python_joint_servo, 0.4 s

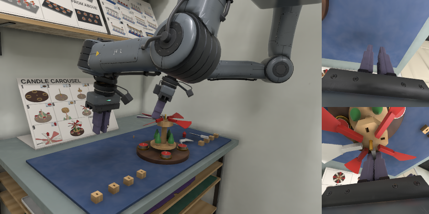R joints -5 1 -34 98 -9 -75 -1, 372 30 1013, 22 25 -94, -69 72 3, 7. L joints -1 16 -3 94 -60 -73 66, 419 254 990, 17 0 -98, 0 100 0, 15. Torso joints 718. Base. Camera -136 644 1203, 61 -77 -19, -77 -63 7
right.servo_j([-0.095, 0.011, -0.591, 1.713, -0.157, -1.301, -0.020])
right.gripper.move(0.007)
left.servo_j([-0.019, 0.272, -0.061, 1.640, -1.051, -1.279, 1.146])
left.gripper.move(0.015)
torso.move(0.718)
base.move(0.000, 0.000, 0.000)

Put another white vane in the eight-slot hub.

right.servo_j([-0.001, 0.120, -0.830, 1.715, 0.234, -1.311, 0.265])
right.gripper.move(0.000)
left.servo_j([-0.019, 0.271, -0.060, 1.640, -1.052, -1.280, 1.147])
